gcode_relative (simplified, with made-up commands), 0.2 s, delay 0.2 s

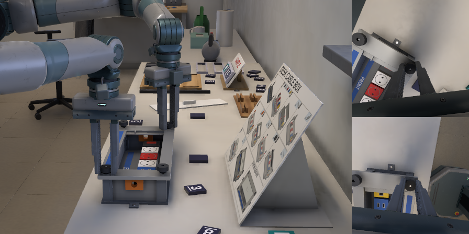R 488 -306 83, 0 -1 -100, -100 3 0, 24. L 612 31 83, 0 0 -100, 76 65 0, 26. Base. Camera 672 -1435 533, -3 96 -28, 100 3 0

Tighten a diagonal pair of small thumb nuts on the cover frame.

T1 G91 G1 X-0.4 Y-0.3 Z-0.8 A-0.1 B0.1 C0.1 S37.2
T2 G91 G1 X0.0 Y0.0 Z0.0 A0.0 B0.0 C0.0 S36.9
